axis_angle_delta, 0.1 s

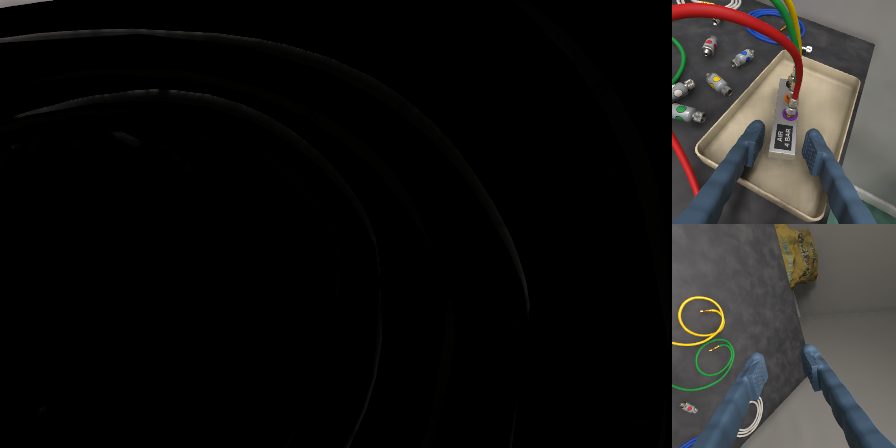R 698 -434 338, 68 -29 -67, 57 -35 74, 38. L 460 -379 29, -1 -82 -57, -100 2 -1, 42. Camera 234 183 396, 46 -80 -39, -86 -50 1

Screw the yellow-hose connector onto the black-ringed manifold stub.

right position: 0.0 0.0 0.0
left position: -0.1 1.6 1.5; rotation: 0.23 -0.97 0.09 0.1
